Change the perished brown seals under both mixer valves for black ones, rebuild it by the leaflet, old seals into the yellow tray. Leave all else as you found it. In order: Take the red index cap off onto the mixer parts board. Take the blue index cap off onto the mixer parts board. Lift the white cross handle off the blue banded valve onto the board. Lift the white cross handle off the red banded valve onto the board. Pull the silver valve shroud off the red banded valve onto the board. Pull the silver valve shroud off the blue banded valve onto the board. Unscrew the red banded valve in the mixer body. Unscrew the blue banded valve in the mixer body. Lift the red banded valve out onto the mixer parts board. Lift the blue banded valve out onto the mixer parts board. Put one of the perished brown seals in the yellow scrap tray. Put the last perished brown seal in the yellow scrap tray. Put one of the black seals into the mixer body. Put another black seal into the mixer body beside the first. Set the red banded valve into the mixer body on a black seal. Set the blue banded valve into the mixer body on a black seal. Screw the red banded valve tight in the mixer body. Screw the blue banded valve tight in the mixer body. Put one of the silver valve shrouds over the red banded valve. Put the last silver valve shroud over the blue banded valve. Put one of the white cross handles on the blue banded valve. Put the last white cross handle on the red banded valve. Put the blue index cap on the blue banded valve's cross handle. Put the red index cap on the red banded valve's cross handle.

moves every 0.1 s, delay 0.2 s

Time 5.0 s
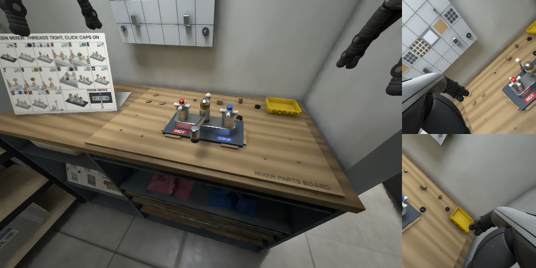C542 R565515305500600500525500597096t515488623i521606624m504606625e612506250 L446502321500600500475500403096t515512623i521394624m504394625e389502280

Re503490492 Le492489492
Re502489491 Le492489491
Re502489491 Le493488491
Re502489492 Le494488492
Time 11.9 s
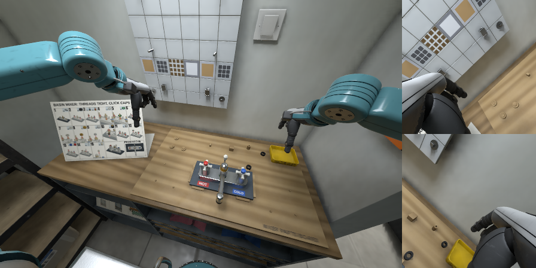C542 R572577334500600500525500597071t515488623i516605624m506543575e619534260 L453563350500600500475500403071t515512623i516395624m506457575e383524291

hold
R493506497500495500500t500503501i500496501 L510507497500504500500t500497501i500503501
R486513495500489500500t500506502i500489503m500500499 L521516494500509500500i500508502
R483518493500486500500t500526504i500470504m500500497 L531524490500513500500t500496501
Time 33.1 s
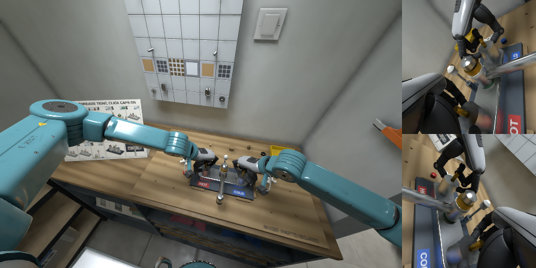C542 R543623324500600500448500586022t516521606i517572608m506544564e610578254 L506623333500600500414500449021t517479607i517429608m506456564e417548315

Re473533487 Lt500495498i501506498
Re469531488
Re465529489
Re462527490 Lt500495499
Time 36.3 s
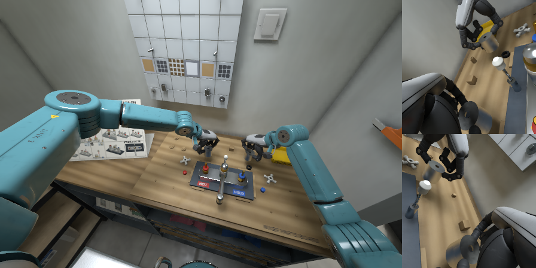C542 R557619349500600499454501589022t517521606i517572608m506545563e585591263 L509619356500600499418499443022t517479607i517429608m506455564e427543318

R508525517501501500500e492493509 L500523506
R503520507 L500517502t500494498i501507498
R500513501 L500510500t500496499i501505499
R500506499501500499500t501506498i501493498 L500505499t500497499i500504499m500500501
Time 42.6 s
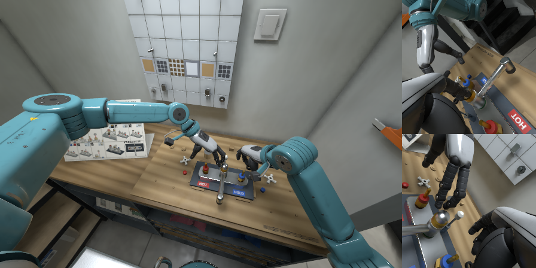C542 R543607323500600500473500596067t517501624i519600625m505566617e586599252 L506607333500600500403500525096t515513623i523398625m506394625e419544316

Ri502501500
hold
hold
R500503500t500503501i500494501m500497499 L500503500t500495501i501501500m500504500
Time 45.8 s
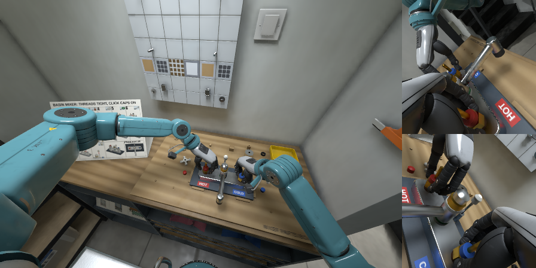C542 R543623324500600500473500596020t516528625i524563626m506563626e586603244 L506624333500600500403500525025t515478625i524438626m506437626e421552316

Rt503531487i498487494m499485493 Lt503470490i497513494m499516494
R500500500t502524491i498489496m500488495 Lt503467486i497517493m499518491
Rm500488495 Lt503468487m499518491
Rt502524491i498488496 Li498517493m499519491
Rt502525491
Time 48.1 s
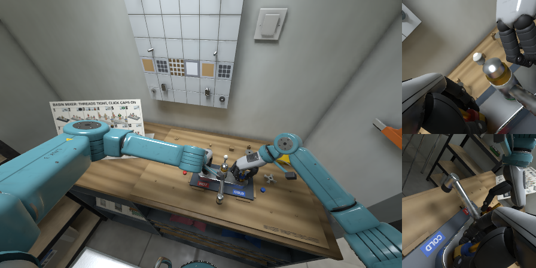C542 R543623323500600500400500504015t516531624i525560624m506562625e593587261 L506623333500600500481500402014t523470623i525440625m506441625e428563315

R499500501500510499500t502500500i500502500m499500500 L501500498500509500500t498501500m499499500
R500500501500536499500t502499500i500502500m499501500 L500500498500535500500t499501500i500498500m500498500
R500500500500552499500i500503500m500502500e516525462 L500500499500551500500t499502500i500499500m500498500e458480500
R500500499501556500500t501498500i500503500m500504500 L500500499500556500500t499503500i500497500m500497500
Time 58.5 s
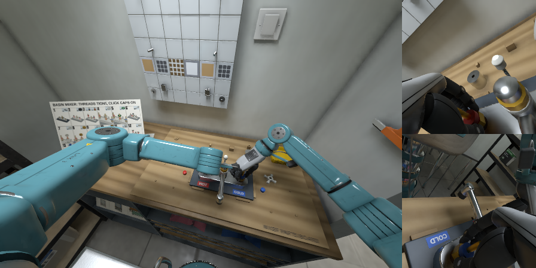C542 R543622324499600500402499479019t516529624i525564625m506563625e594579268 L506622333500600500515500401019t515471624i524438625m506436625e437567314

R500501500500556500500t500496500i500503500m500504500 L499500499500557500500t499503499i500496500m500496500
R499500500500556501500t500494500i500506500m500505500e508519469 L500500499500558500500t500506500i500492500m500495500e463475496
R499499499500555501500t500496500i499505500 L500501499499558499500t501504500i499492500e476468499
R500500499500547501500m500503500 L500500500499549499500i500495500e490466503
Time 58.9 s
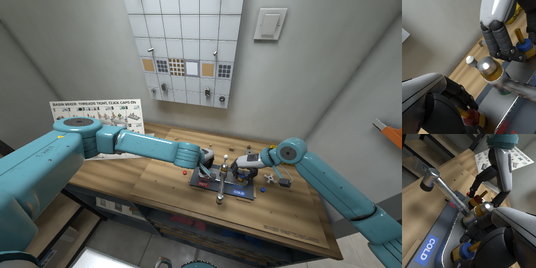C542 R543622323501600500414501551026t515526624i525566625m506567625e602585256 L506622332499600500444499417025t514474624i524435625m506432625e423559315

R500500500501536500500 L500498501500536498500i500499500
R500501500500530500500 L500498500500529499500i500501500
R500500500500527500500 L500499500500527499500
R500500500500527499500 L501499501500527499500
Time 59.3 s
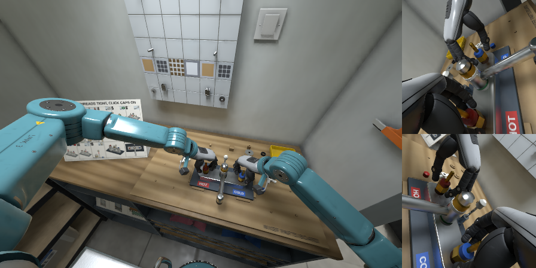C542 R543622323500600500461500592033t515523624i524571625m506571625e600593249 L506623332499600500405499467033t515477624i524428625m506429625e417546315

R500500500500528499500 L501500502500528500500e502517499
R499501500499529500500 L500500500500529500500e502531497
R499501500499530500500 L499500499500530500500e506532497
R500501500500537499500 L500500500500538500500e519529500
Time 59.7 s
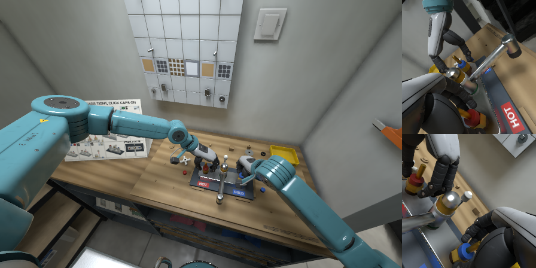C542 R543622323500600500502500600033t515523624i524571625m506571625e592598249 L506622333500600500400500507033t515477624i524429625m506429625e420545316

R500500500500546499500 L500501500500548500500
R499500500500537499500 L501500499499538499500
R499500499500517499500 L501499499500517500500
L500500500501504501500
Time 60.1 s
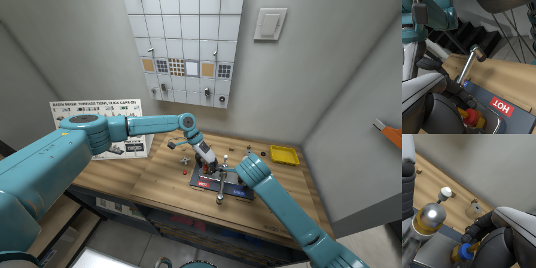C542 R543622323499600500556500583033t515523624i524571625m506571625e577602252 L506622333501600500421501561033t515477624i524429625m506429625e427557316

Rt500501500i500499500m500499500 Lt500499500i500502500m500501500
Rt500505500i500495500m500495500 L500500500500500500500t500495500i500505500m500505500
L500500500i500505500
Rt500505500i500495500m500495500 Li500506500m500505500
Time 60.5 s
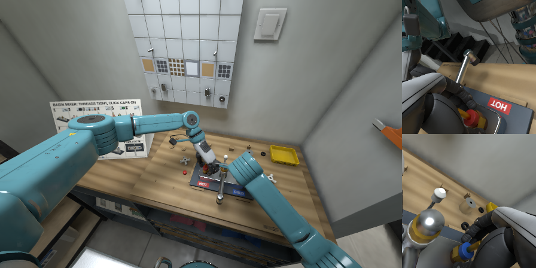C542 R543622323500600500562500578032t515523624i524570625m506570625e573602254 L506622333500600500426500567032t515477624i524430626m506430625e431558317

Rt500504500i500495500m500495500 Lt500496500i500506500m500505500
Rt500504500i500495500m500495500 Lt500501500i500506500m500505500
Rt500504500i500499500m500495500 Li500506500m500505500
R500500500t500504499i500497499m500498499 Lt500497499i500502499m500501499
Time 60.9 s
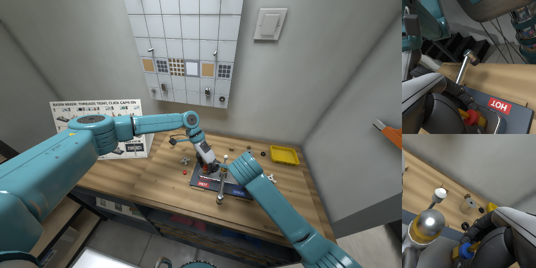C542 R543622323500600500562500578021t515529624i524565626m506564625e573602254 L506622333501600500426501567021t515472624i524437626m506436625e431558317

Rt501511497i499494498m500496498 Lt501489497i499503498m500503498
Rt501514495i499492497m500494496 Lt502482495i499506497m500506497
Rt501512497i499493498m500495498 L500500500500499500500t502481494i498508497m500508496
R500500501500484500500t501513496i499492498m500494498 L500500500500483500500t501483495
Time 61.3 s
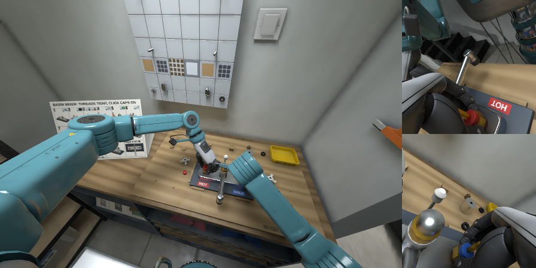C542 R543622323500600500562500578018t515530624i524564625m506563625e573602254 L506622332500600500426500567019t515472624i524439625m506437625e431558317

R500500501500462500500 L500500500500462501500e468492495
R500500500500455500500t502515496m499493498 L500500501500455500500m499508497e467483496
R500500500500460501500t502517495i498492498m499492497 L500500501500460500500
R500500500500465501500t502518494i498491497 L499500501500465500500
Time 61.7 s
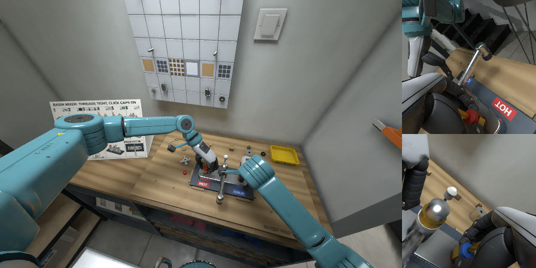C542 R543622324501600500532500595017t515530624i524562625m507562625e580602252 L506622333499600500407499537017t515470624i524439625m507437625e425557316

R500500500500467501500 L500500501500467499500e489482499
R500500500500468500500 L499500500500469499500
R500500501500469500500 L499500500500470500500
R500500501500470500500 L500500500499469500500
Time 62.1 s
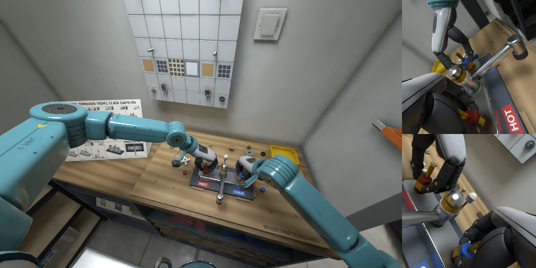C542 R543622323500600500480500598016t516531624i524562625m505562625e593597248 L506622333500600500401500487017t515470624i524439625m506437625e417549315

R500500500500465500500 L500500500500464500500
R500500500499457500500 L499500501500456500500e507523498
R500500500499450500500 L499500501500449500500
R500500500499446501500 L499500501500445500500
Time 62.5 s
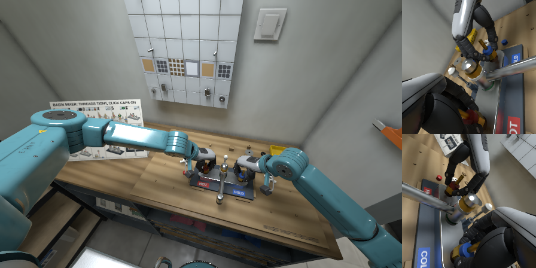C542 R543622323501600500442500581016t516531624i524562625m505562625e601591250 L506622332500600500415500448017t514470624i523439625m506437625e416553314

R500500500500445501500t500517495 L499500501500444500500e541522503
R499500500500444500500 L499500501500443501500
R499500499500454500500t500510497i499495498m500496498 L499500500500454501500t501491498i499505499m500505498
R499500499500475500500t500501500i500499500m500499500 L499500499500476501500t500499500i500501500m500501500
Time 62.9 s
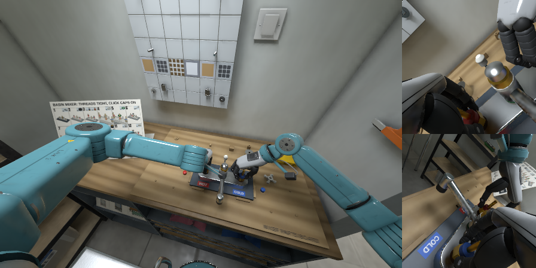C542 R543622324500600500400500508016t516531624i524563625m505562625e601582261 L506622333501600499486500401017t515470624i524439625m506437625e427563315

R499500499500502499500t500499500i500501500m500501500 L499500499501503501500t500501500i500499500m500499500
R500500499500531499500t500499500i500502500m500502500 L499500500500531500500t500501500i500498500m500498500e474486503
R500501500500550500500t500499500i500502500m500503500 L499501500500550500500t500502500i500498500m500497500
R500500500500556500500t501498500i500503500m500503500 L499500499500556500500i500497500m500497500e455477498
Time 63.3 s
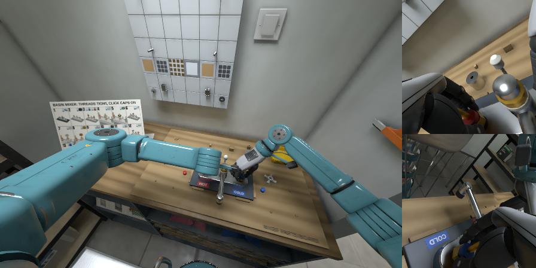C542 R543622323500600500401500487020t516529624i525564625m505563625e595578268 L506622333500600500507500400020t516472624i524438625m506436625e436567314

R500500500500556500500t500494500i500506500m500507500e513517468 L500500499500557500500t499505500i500493500m500494500
R500499500501556500500m501506500 L500500499499558500500t499504500i500492500
R499499500501551501500t499496500i499504500m501504500 L500499499499553499500i500495500e485466502
R500499501501540501500 L500498500500541498500t500501500
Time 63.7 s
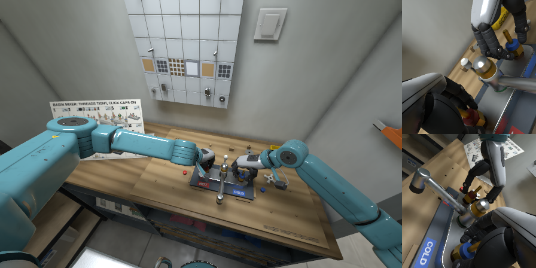C542 R543622323501600499422502563028t516525624i525568625m505568625e604585255 L506623332499600500433499426028t515475624i524432625m506432625e420558314

R500500500501532500500 L500498501500532498500
R500500500500529500500 L500499501500529499500
R499500500500528500500 L500499502500528499500
R500500500500528499500 L501500501500528500500
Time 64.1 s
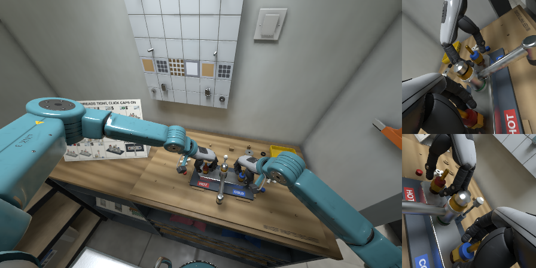C542 R543622323500600500469500595033t515523624i524571625m506571625e600592249 L506622332500600500403499475033t515477624i524429625m506429625e417546315

R500500500500529499500 L501499500500529500500e504525498
R500501500500530499500 L500500499500530500500e506533497
R499501500500536499500 L499501500500537500500
R499501500500546500500 L500501500500547500500
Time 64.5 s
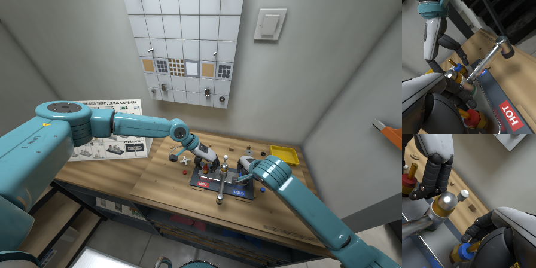C542 R543622323500600500512500599033t515523624i524571625m506571625e591597250 L506622333500600500401500517033t515477624i524429625m506429625e420549316

R499500500500539500500 L501499500500540499500
R500500499500519499500 L501499499500520499500
hold
L500500500
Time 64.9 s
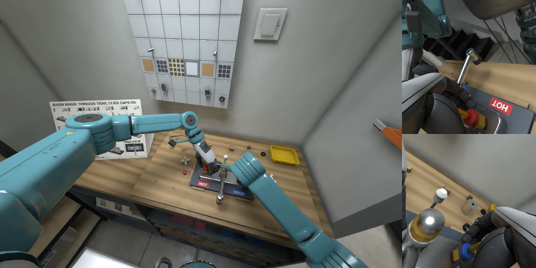C542 R543622323499600500562500579033t515523624i524571625m506571625e575601254 L506622332501600500425501566033t515477624i524429625m506429625e430557317

L500500501500500501500
hold
Rt500505500i500497500m500497500 Lt500497500i500503500m500503500
Rt500506500i500495500m500495500 Lt500495500i500505500m500505500
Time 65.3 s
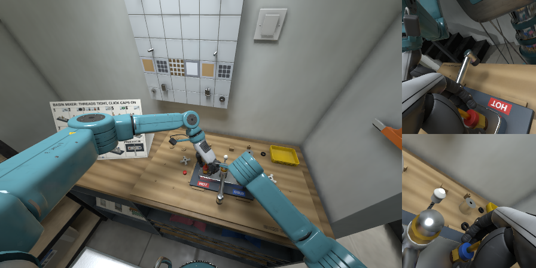C542 R543622323500600500562500578033t515523624i524571625m506571625e574601254 L506622333501600500426501567033t515477624i524429625m506429625e431557317

Rt500506500m500495500 Li500505500
Rt500505500i500495500m500495500 Lt500496500i500505500m500505500
Rt500504500i500495500m500495500 Lt500496500i500505500m500505500
Rt500499500i500495500m500495500 Lt500501500i500505500m500505500
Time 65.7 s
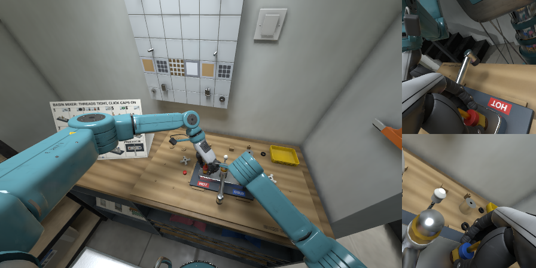C542 R543622323500600500562500578024t515527624i524567625m506567625e574601254 L506622333500600500426500567025t515473624i524433625m506433625e432557317

Ri500500499m500495500 Li500505500m500505500
Rt500506498i500497499m500498499 Lt500499500i500501500m500501500
R499500500t501514496i499495498m500496497 Lt501491498i499503499m500503499
Rt501515496i499493498m500495497 Lt501483496i499505498m500505497
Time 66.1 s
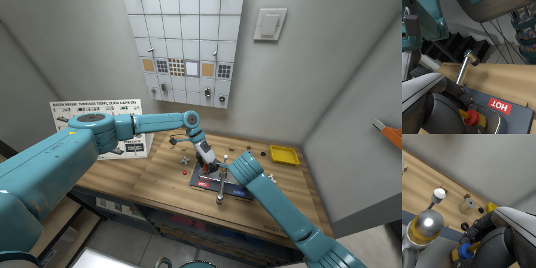C542 R543622323500600500562500578021t515527625i524564625m506562626e574601254 L506622333500600500426500567021t515474624i524438626m506438626e431557317

R499500500500495500500t501513497 L499501500500495500500t502480494i499508497m500508496
R500500501500475500500t501512497 L500501500500475500500i499508497
R500499501500457500500e542492489 L500501500500457500500t500487496i499506498m500507497e465489495
R500499500500456500500t502513497 L500500500500456500500
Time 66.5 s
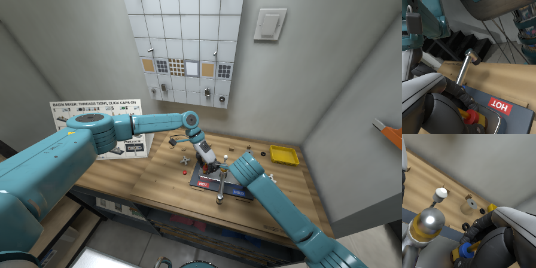C542 R543622323500600500556500583018t515530624i524563625m506562625e575601254 L506622333500600500421500562017t516471624i524439625m506438625e431557317

R500500500500463501500t502515496i499492498m499494497 L500500501500462500500t501485496i498507498m499508497e480480498
R500499500500466501500t502516495m499493497 L499500501500466500500t502482495i498508498m499509497
R500499500500468501500 L499500500500468499500e494480501
R500500501500470500500i498491497 L499501500500470499500m500510496
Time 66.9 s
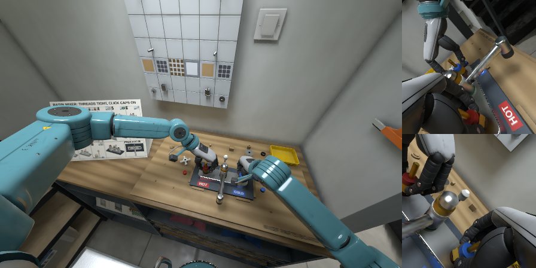C542 R543622323500600500500500600017t515530624i524563625m506562625e591597250 L506622333499600500400499505017t515471624i524439625m506438625e419551315

R500500501500471500500 L500501500499470500500
R499500500500470500500t501517495i498491497 L500501500499469500500
R500500500499463500500 L499501500500462500500
R500500500499454500500 L499501500500454500500e510525498
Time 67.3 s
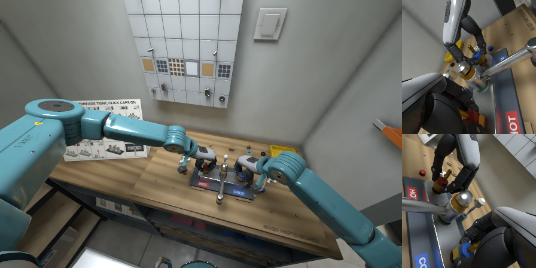C542 R543622323500600500456500590016t516531624i524563625m505561625e600592249 L506622332500600500408500462017t514470624i524439625m507437625e416547315

R500500500500449501500 L500501501500448500500
R500500500500446501500 L500501501500445500500
R500500500500444500500 L499501501500443500500e543523504
R499500500500444500500t500515496i499492498 L499501500500443501500t503484495i499507497m499509496
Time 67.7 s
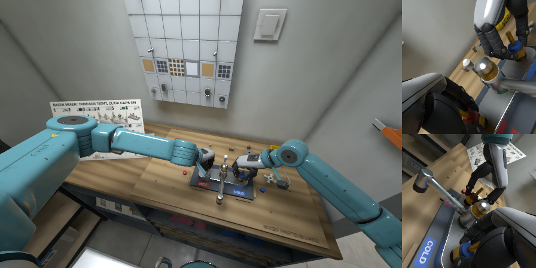C542 R543622324500600500414500550016t516531624i524563625m505561625e604584255 L506622333500600500444500417017t515470624i524439625m507437625e420557314

R499500499500460500500t500507498i499496499m500497499 L499500500500459502500t501493498i500503499m499504498
R499500499500483500500t500499500i500501500m500501500 Lt499500500i500499500m500499500
R500500499500512500500 L499500499500512501500t500501500i500498500
R500500500500538499500t500499500i500502500m500502500 L499501499500538500500t500501500i499498500m501498500e468484501
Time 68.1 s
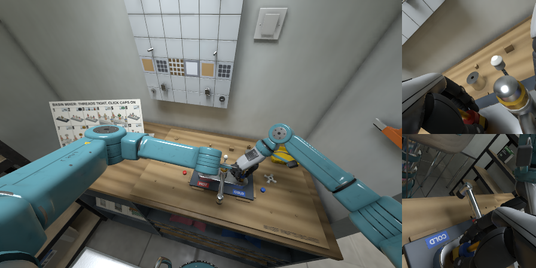C542 R543622323500600500403500477017t516530624i524563625m505562625e596577268 L506622333501600500517500401018t515471624i524439625m507437625e437565315

R500501500500552499500t500499500i500502500m500502500 L499501499500552500500t500502500i500498500m500498500
R500500500500556500500t501497500i500504500m500504500 L499500500500556500500t499503500i500496500m500496500
R500500499501557501500t500494500i500505500m500507500e512517469 L500500499499557500500t500506500i500492500m500494500e465475497
R500499500501556501500m501507500 L500500499499557500500t500504500i500492500m500495500e478467500
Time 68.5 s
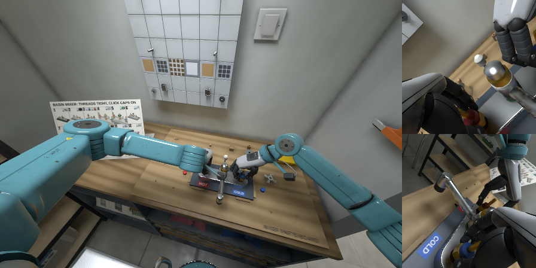C542 R543622324501600499402501522022t515528625i524565625m505564625e602580261 L506622333500600500472500404022t515473624i523436625m507435625e426561315

R500499500501548501500t499497500m501504500 L500499500500548500500i500496500e491466503
R499499501501536500500 L500499501500536499500m499499500
R500500501501529500500 L500500501499529499500
R500500500500527500500 L500499501499527499500
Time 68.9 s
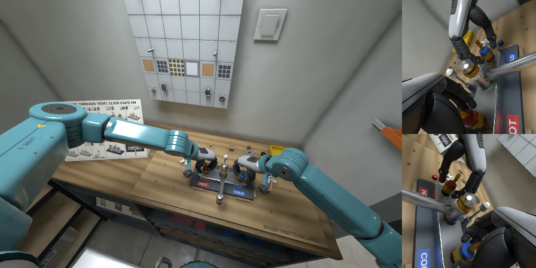C542 R543622323500600499452500588033t515523625i524570625m506571625e604588251 L506622332499600500409499458034t515478624i524428625m507429625e417549315

R500500500500527500500 L500499502500527500500
R499500500500528499500 L500500502501528500500e502518499
R499500500500529499500 L501500500500529500500e501532497
R499500500500529499500 L500500499499530500500e506533497
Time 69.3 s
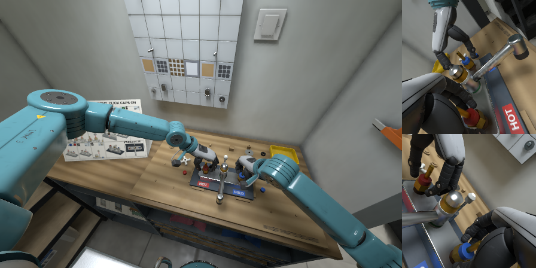C542 R543622324499600500486500599033t515523625i524570625m506571625e597593250 L506622333499600500400499491033t515478624i524429625m506429625e420542317

R500501500500537500500 L500500499500538500500e519529500
R500501500500547500500 L500500500500548500500
R499500499500537499500 L500500500500538499500
R499500499500517499500 L501500499500517499500
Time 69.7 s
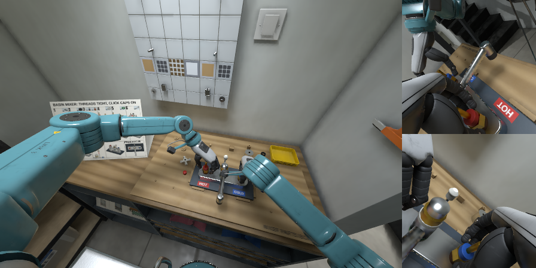C542 R543622324499600500542500591033t515523625i524570625m506571625e586598253 L506622333500600500412500547033t515478624i524429625m506429625e423555316

R500500500
Rt500502500 L500500500t500498500i500501500m500501500
Rt500506500i500496500m500496500 Lt500495500i500505500m500505500
Rt500506500 Lt500495500
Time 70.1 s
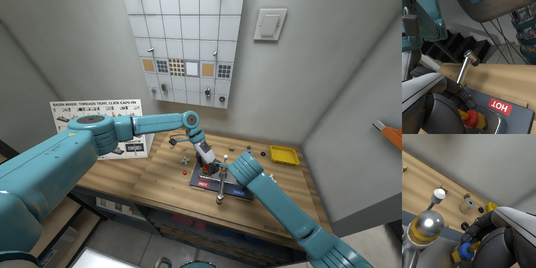C542 R543622323500600500563500578033t515523625i524570625m506571625e576600256 L506622332501600500426501567033t515478624i524429625m506429625e431558317

Rt500505500i500496500m500496500 Lt500495500i500505500m500505500
Rt500505500i500495500m500496500 Lt500495500i500505500m500505500
Rt500499500m500496500 Lt500501500i500505500m500505500
Ri500495500m500496500 Lt500501500i500505500m500505500
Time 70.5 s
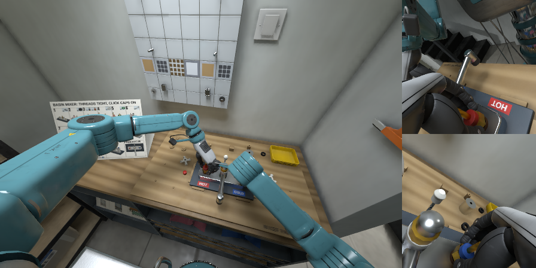C542 R543622323500600500562500578023t515528625i524566625m506567625e576600256 L506622333501600500426501567023t515473625i524434625m506435625e431558317

Ri499500500m500496500 Li500506500m500500499
Ri500501500m500495500 Lt500496499i500501499m500501499
Rt500501500m500498500 Lt501488497i499503498m500504498
Rt500507498i500496499m500498499 Lt501484496i499505498m500507498
Rt501512497i499493498m500497498 Lt501486497
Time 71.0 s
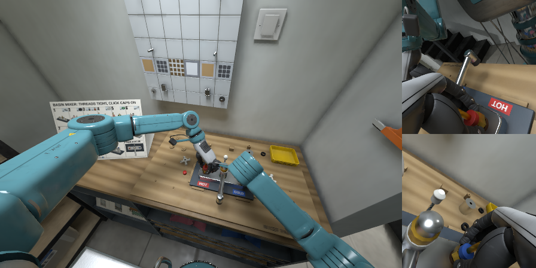C542 R543622324500600500562500578021t515527625i524565626m506562626e576600256 L506622333501600500426501567020t515473624i524439626m506437625e431558317

Rt501509498i499494499
R500500500500484500500t501509498m500496498 L500500500500484501500i499506498
R500500500499461500500t501510498i499494499m500495498 L500500500500462501500e468492495
R500500500500454500500t501513497i499493498m500495498 L500500501500455500500e467484496
R500500500500460501500t500514496i499492498m500494498 L500500501500459499500t501485496i498507498m499508497
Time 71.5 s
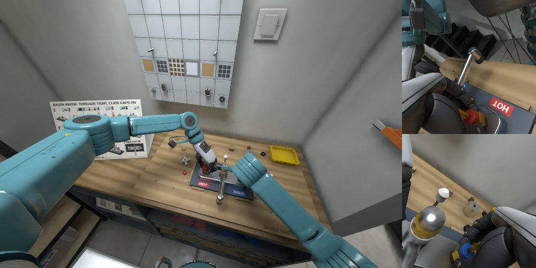C542 R543622323500600500548500588018t516529624i524563625m506562625e579600255 L506622333499600500415500553018t515471624i524439625m507438625e429558316

R500500500500464501500t500516495i498491497m500493497 L499500501500464499500t502484495m499509496
R500500500500466500500t500517495m500492497 L499500501500467500500t502482494i498508497e491481500
R500500500500468500500i498491497 L500500500500468500500
R500500500500470501500 L500500500500469500500t501483495
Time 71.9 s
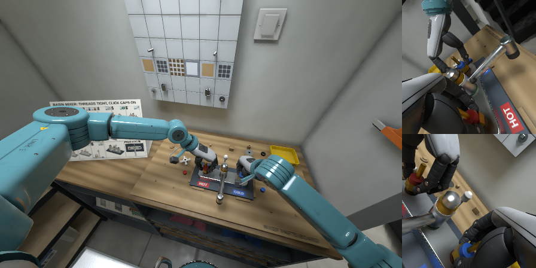C542 R543622323500600500491500600017t516530624i524562626m506562625e594595250 L506622333500600500400500497017t515470624i524439625m506438625e418551315

R500500500500470501500 L499500500500469500500
R500500500499464500500 L499501500500464500500
R500500500499456500500 L500500500500455500500e508523498
R500500500500450500500 L500500501500448500500
